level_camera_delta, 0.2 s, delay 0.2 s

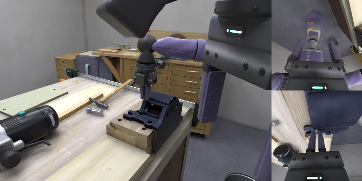R 41 271 614, 1 100 0, 85 -1 -52, 7. L 87 92 138, 0 100 0, -21 0 98, 68. Camera 1313, 1 38 93, 100 -3 0

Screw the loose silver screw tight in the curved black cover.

R497500503501573501504 L501500500500500500500
